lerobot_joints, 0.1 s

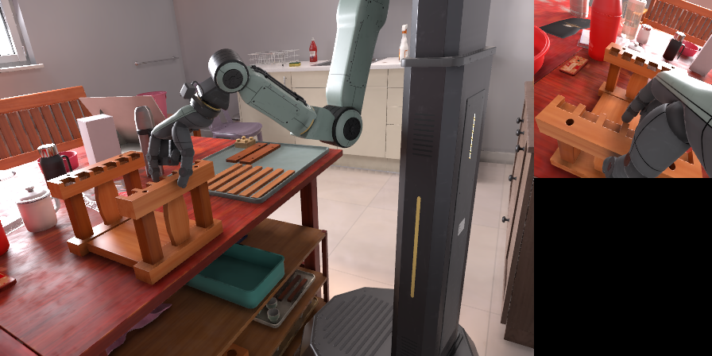R joints -76 10 117 -26 -93 63, 278 511 196, -6 34 -94, 98 19 0, 38, tips 19 17 148, 19 95 149, 8 53 89, -13 48 79. Torso joints 651. Base. Camera -407 902 469, 65 -66 -36, -73 -68 -9
{"j1.pos": -76.4, "j2.pos": 10.1, "j3.pos": 116.8, "j4.pos": -25.8, "j5.pos": -93.0, "j6.pos": 63.0, "grip.pos": 33, "thumb_x.pos": 19.0, "thumb_y.pos": 16.9, "thumb_z.pos": 148.4, "index_x.pos": 19.2, "index_y.pos": 94.6, "index_z.pos": 149.4, "middle_x.pos": 8.3, "middle_y.pos": 52.6, "middle_z.pos": 89.3, "ring_x.pos": -13.3, "ring_y.pos": 48.1, "ring_z.pos": 78.9, "t1.pos": 650.7, "forward.pos": 0.0, "left.pos": 0.0, "turn_left.pos": 0.0}

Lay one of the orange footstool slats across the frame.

{"j1.pos": -76.4, "j2.pos": 10.4, "j3.pos": 117.2, "j4.pos": -25.9, "j5.pos": -93.7, "j6.pos": 62.6, "grip.pos": 33, "thumb_x.pos": 19.0, "thumb_y.pos": 16.9, "thumb_z.pos": 148.5, "index_x.pos": 19.1, "index_y.pos": 94.4, "index_z.pos": 149.4, "middle_x.pos": 8.3, "middle_y.pos": 52.6, "middle_z.pos": 89.1, "ring_x.pos": -13.3, "ring_y.pos": 48.0, "ring_z.pos": 79.2, "t1.pos": 650.8, "forward.pos": -0.2, "left.pos": 0.0, "turn_left.pos": 0.0}
